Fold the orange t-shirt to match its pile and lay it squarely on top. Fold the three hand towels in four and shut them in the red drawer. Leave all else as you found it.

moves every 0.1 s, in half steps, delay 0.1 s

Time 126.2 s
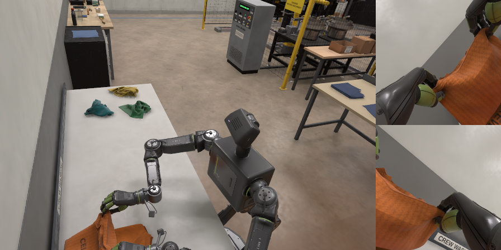C535 R429745422427564476439423481000t515543622i521557625m504558625r488552622l473554609e470730516 L447745371427564476567573489001t521459623i522441626m504445625r487449622l472448609e571740357

R535534511502500495500 L536532513501500497500
R535530511 L535532511500500496500r500501500
R535534511501500497500 L535532511
R535534511500500496500 L535534511501500497500
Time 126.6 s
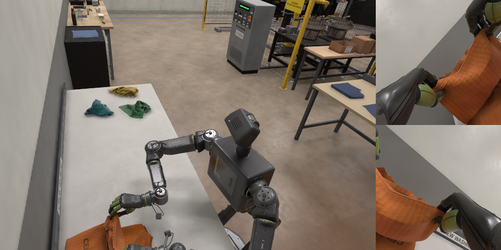C535 R437753425429566477437425480000t515543622i521557625m504558625r488552622l473554609e471733517 L454753373429566477569571490001t521459623i522441626m504445625r487449622l472448609e577743356

R535532511502502495500 L533534511502502495500
R533532510e505514496 L533532510
R534534509501500497500 L533532511501500497500
R533534511500500496500 L533534511501500497500
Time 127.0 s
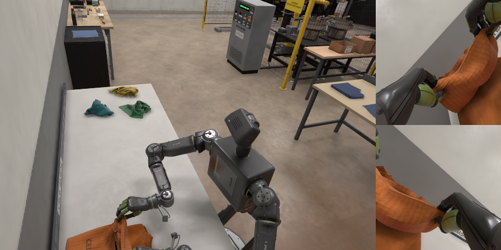C535 R444760427430568478435427479000t515543622i521557625m504558625r488552622l473554609e472738516 L461760375430568478571570490001t521459623i522441626m504445625r487450622l472448609e584747356

R533534511 L533534511500500496500
R533534511501500497500 L533532511500500496500
R531536510501500497500 L531534510
R531538510501500497500e507518497 L531538510501500497500e524514505
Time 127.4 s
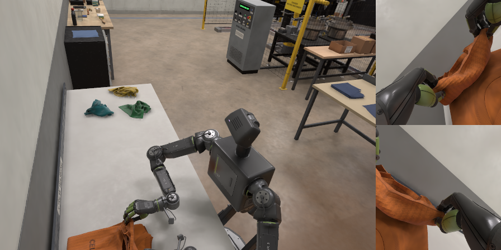C535 R451767428432570478434428479000t515543622i521557625m504558625r488552622l473554609e474743517 L468767377432570478573568491001t521459623i522441626m504445625r487450622l472448609e590750357

R528536509 L528538509e524514505
R523528507 L523530507e518516507
R516522506 L517520508e513514505
R509512505 L509510505e506508504
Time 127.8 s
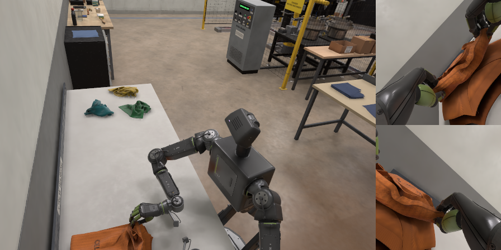C535 R457776431433571478433429479000t515543622i521557625m504558625r488552622l473554609e476747516 L474776379433571478574567491001t521459623i522441626m504445625r487450622l472448609e595754358

Le501502502
hold
hold
hold
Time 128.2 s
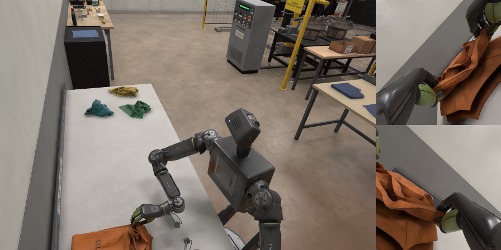C535 R458778431433571478433429479000t515543622i521557625m504558625r488552622l473554609e476748516 L475778379433571478574567491001t521459623i522441626m504445625r487450622l472448609e596755359

hold
L501496502
L498496501
L498498501
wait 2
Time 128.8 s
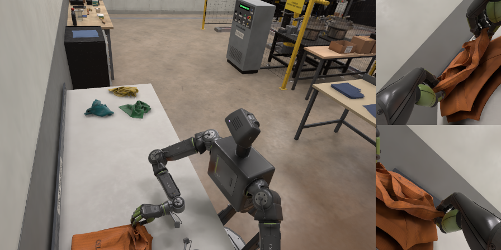C535 R458778431433571478433429479000t515543622i521557625m504558625r488552622l473554609e476748516 L475778379433571478574567491001t521459623i522441626m504445625r487450622l472448609e596755359

hold
R506500504 L506500504
R513504505 L511504506
R516506506 L516504506
R515504504t502513495i500489496 L515504504
Rt501509497i500491497m500496498 Lt496486494i499512495m501504498r500498500l500498500
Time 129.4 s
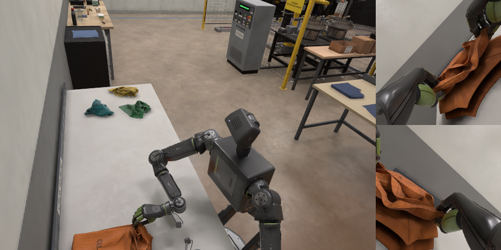C535 R460779431433571478433429479000t515543622i521557625m504558625r488552622l473554609e476749516 L476779379433571478574567491001t521459623i522441626m504445625r487450622l472448609e597756359

Rt501508498i500492498 L503498503t495498499i499505498m500499500r500494500l500495500
Rt501504499i499495498m500498499r500502500l500501500 Lt494505501i499500499m500496500r501493500l500492500
R502496504t500497501i500499499m501500500r500505500l500505500 L501496502t494506501i500499499r501493500l500494500
Rt500493501i500502499m501502500r500507500 Lt495505500m500497500l500495500
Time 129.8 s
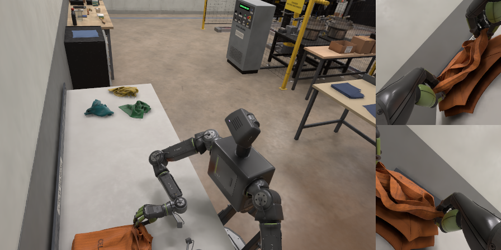C535 R461779432433571478433429479000t515542623i521557626m503557625r488552622l473555609e477749516 L477779380433571478574567491006t519462624i521441626m504442625r487445622l472443609e598756359

Rt500493501i500502500r500506500l500506500 Lt497503500m500499500
Rt499494501 L501496502
Rt500495501i500503501m500503501r500504500l500505500 Lt500502500i500498500m500498500r500497500l500497500
Rm500503500 Lt501501500
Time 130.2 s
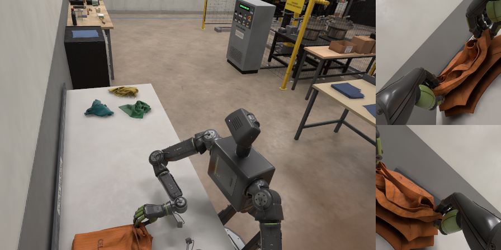C535 R461779432433571478433429478009t515535624i521559625m504559625r488559622l472560609e477749516 L478779380433571478574567491012t514467625i521440625m504440625r488441622l472439609e598756359

Ri500502500
L501496502
Rt500498500i500503500m500502500r500503500l500502500 Lt500502500i500498500m500497500r500497500l500497500
R501496502i500503500
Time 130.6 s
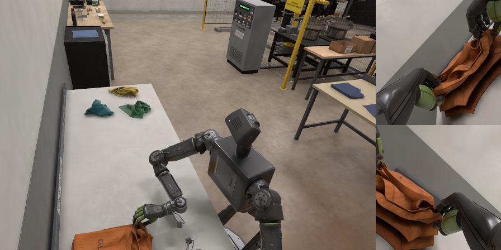C535 R461779432433571478433429479015t515532625i521561625m504562625r488562622l472564610e477749516 L477779379433571478574567491016t515469625i521438625m504438625r488438622l472436609e598755359

Rl500502500 Lm500498500
L502496504
Rt500497500i500503500m500503500r500502500l500503500 Lt501503500i500497500m500498500r500497500l500497500
L501496502
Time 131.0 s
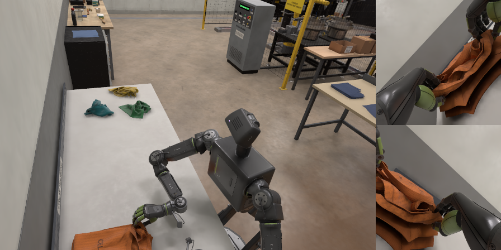C535 R461779432433571479433429479019t515530625i521564625m504564625r488565622l472567610e477749516 L478779380433571478574567491020t514471625i521436625m504436625r488435622l472433609e598755359

R501496502 Lm500498500
hold
Rt500497500i500503500m500503500r500503500l500503500 Lt500503500i500497500m500497500r500498500l500497500
hold
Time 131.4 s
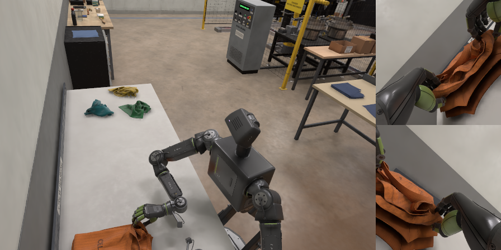C535 R461778432433571478433429479025t515527625i521567625m504567625r488567622l472569610e477749516 L478778380433571478574567491025t515473625i521433625m504433625r488432622l472430609e598755359

L501496502
hold
R502498504t500498500i500501500m500501500r500501500l500501500 L503498503t500502500i500499500m500499500r500498500l501499500
R510498507t500497500 L511498504
R517500510501500497500t500495500i500503500m500503500r500503500l500503500 L520500506501500497500t500504500i500497500m500497500r500497500l500497500
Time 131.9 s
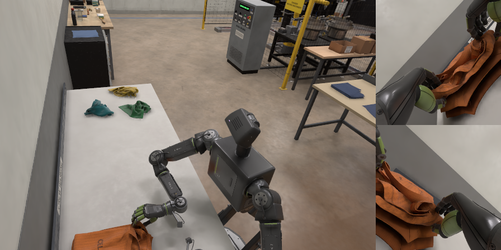C535 R461778432433571478433429479030t515525625i521569625m504570625r488570622l472572610e477749516 L478778380433571478574567491030t515476624i521431625m504431625r488430622l472428609e598755359

R527500517503500492500 L529500507502500495500
R530500524504500489500t500494500i500503500m500503500r500503500l500503500 L538500507501500493500t500505500i500497500m500497500r500498500
R532498532504500485500e496498517 L544498507505498491500t500505500l500499500
R529494535505500482500i500502500m500502500r500502500l500502500e494492522 L544494507506496489500i500498500m500498500r500498500l500498500
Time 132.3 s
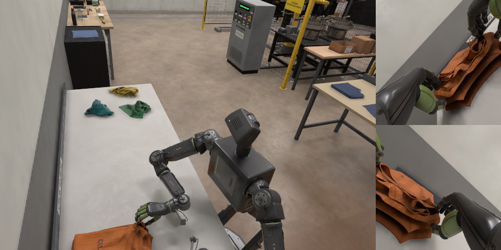C535 R466779435436574480429433477036t515521624i521572625m504573625r487573622l472575610e477750517 L484779381435573479576565492036t515479624i521428625m504428625r488427622l472425609e603753357

R523490538505500481500t501500500 L539492505507496486500t500501500
R516490537506500480500t500501500 L533490501507498486500
R509486531506500480500t500501500 L524488496508496483500t500499500
R505480526505500481500 L516478493508494483500
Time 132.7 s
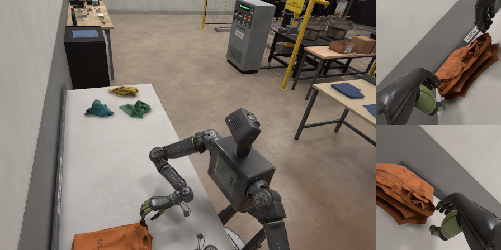C535 R471778443447583483421445474040t515519624i521574625m504574625r487575622l472577610e476749523 L492778381443580482582558497041t515481624i521426625m504426625r488425622l472423609e608746355

R503472523505500481500 L512470493508492483500
R500464520506500480500 L509464492510492483500
R498460516506500480500e489472509 L508460492509494481500
R498460514505500482500t500501500i500499500r500499500e489470505 L507460495509494481500t500499500l500501500
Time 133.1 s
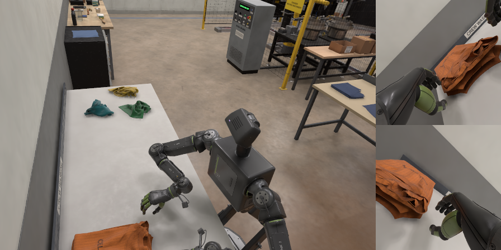C535 R472773447460591487413458472040t515519624i521574625m504575625r487575622l472577610e475745527 L496773379454588485588547506040t515480624i521426625m504426625r488425622l472423609e607739352

R500460509505500482500m500499500 L504462498509492481500i500501500e476472491
R497462503505500482500m499500500l500499500 L497462499507492482500i499500500r500501500e468474492
R494466501505500482500t500505500i500497500m500498500 L493464499507492482500t500495500i500502500m500502500l500501500
R493466499504500485500t500501500i500499500m499500500r500498500l500498500 L492466497507490482500t500498500i500502500r500502500l500502500
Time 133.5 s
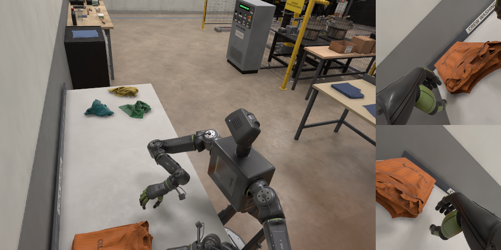C535 R472766449472595491409470471039t515520624i521574625m504574625r487574622l472577610e472740528 L497766378466593488593535512039t515480624i521426625m504426625r488425622l472424609e602733350

R491466495504500485500t500505500i500497500m500498500 L489464496507490482500t500495500i500503500
R489466494504500485500t499500500i500499500m500498500r500498500l500498500e490466491 L488464497507492482500t500501500m500502500r500502500l500502500
R485466491504500485500t500504500i500498500m501499500e488450492 L482464495507492482500t500497500
R483466490504500485500t500499500m500498500r500498500l500498500e489448494 L480466494505492482500t500501500i500499500m501500500r500502500l500502500
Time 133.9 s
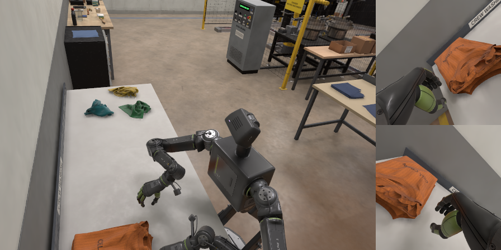C535 R470758448485599495406484470032t515524624i521571625m504572625r488572622l472575610e471734526 L495758377481598493596520521032t515476624i521429625m504428625r488427622l472426609e593730349

R482466488504500483500t500504500i500497500m500499500e490448498 L476464495505490482500t500496499i500502500m500501500
R481466487502500486500t500499500i500499500m500501500l501498500e492452497 L476468495505490482500t500501500i500499500m501500500r500502500
R482470488503500488500m500498500e495460493 L479470496504494485500t500496500i500502500m500501500
R488480492502500490500m500498500e498472495 L485480500504496489500t500493499i500503500m500502500
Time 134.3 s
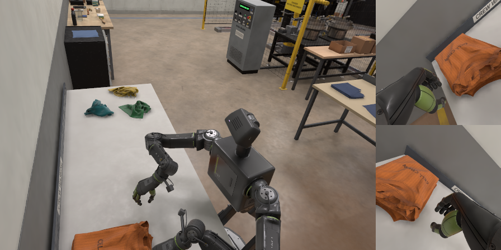C535 R466751445496600499405496469029t515526624i521569625m504571625r488570622l472573610e469723525 L490752376495600498596505529030t515474624i521430625m504429625r488430622l472428609e582726350

R494488496 L492488501t501490498i500505499m500503499
Lt500504500i500500501m500501500
L503496501500500500500i500498500
hold
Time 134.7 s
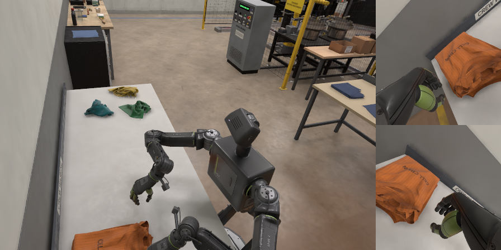C535 R465749444500600500405500469030t515524624i521569625m504569625r488570622l473572610e468719524 L488749375500600500595500530021t516468623i521433625m504431625r488430622l472428609e577724351

hold
hold
hold
R499498503
R499500503
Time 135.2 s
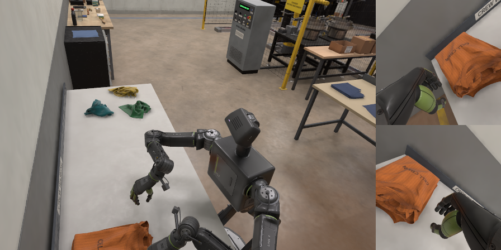C535 R465749444500600500405500469030t515524624i521569625m504569625r488570622l473572610e468719524 L488749375500600500595500530030t515475624i521430625m504431625r488430622l472428609e577724351

hold
hold
hold
B500499500
B499496500
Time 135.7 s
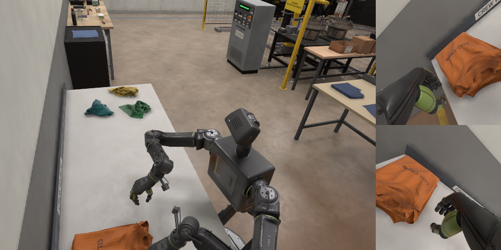C535 R464749444500600500405500469030t515524624i521569625m504569625r488570622l473572610e468720524 L488749375500600500595500530030t515475624i521430625m504431625r488430622l472428609e577724351

B498492499
B497487499
B496483499
B495479499
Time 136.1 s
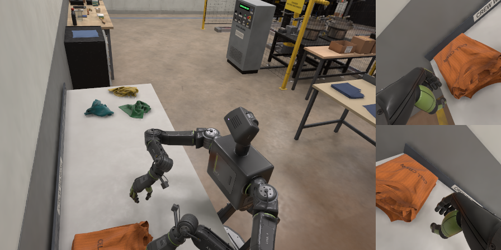C535 R464749447500600500405500470030t515524624i521569625m504569625r488570622l473572610e468720528 L487749378500600500595500530030t515475624i521430625m504431625r488430622l472428609e576724354

B495475498
B494470498
B493466497
B491463497
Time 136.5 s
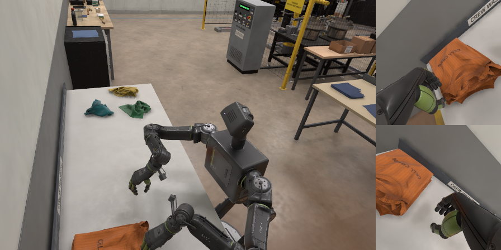C535 R460749460500600500405500470030t515524624i521569625m504569625r488570622l473572610e465720539 L483749391500600500595500530030t515475624i521430625m504431625r488430622l472428609e572724365

B490459497
B490455497
B490453497
B489449496
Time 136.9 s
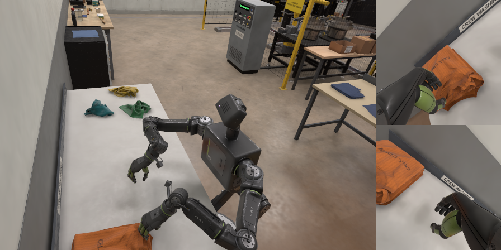C535 R455749479500600500404500471030t515524624i521569625m504569625r488570622l473572610e461720557 L478749410500600500596500529030t515475624i521430625m504431625r488430622l472428609e567724382

B487445496
B487443496
B487440496
B486438496
